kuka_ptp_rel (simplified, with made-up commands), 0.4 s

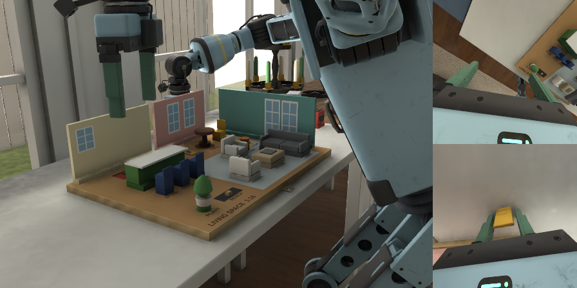R joints 107 52 -99 89 -96 74 56, 534 -339 20, 0 0 -100, -31 -95 0, 44. L joints 8 113 28 122 113 -86 40, 385 376 269, 0 1 -100, 0 -100 -1, 110. Torso joints 408. Base. Camera 136 962 393, 20 -93 -30, -98 -21 -3

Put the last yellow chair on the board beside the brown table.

R: PTP_REL {A1 -0.04, A2 -0.03, A3 -0.01, A4 -0.07, A5 0.01, A6 -0.03, A7 -0.04}
R: GRIP(22.8)
